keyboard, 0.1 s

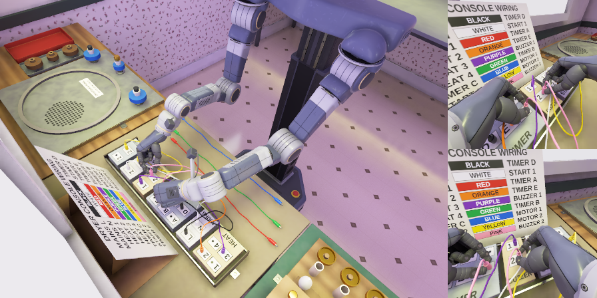R -194 843 573, 12 82 -57, -99 4 -15, 0, tips 15 37 124, 16 58 125, 7 44 64, -10 43 57, -22 42 52. L -140 845 506, -20 81 55, 95 1 32, 0, tips 16 -36 124, 16 -58 126, 7 -45 64, -10 -42 57, -22 -41 52. Base. Camera 920, 5 78 63, 100 -7 0

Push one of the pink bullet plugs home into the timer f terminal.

R> d1 f2 thumb 0 2 -1 index 0 -2 -1 little 0 0 -1 L> f2 thumb 0 -2 -1 index 0 1 -1 middle 0 0 -1 ring -1 -1 -1
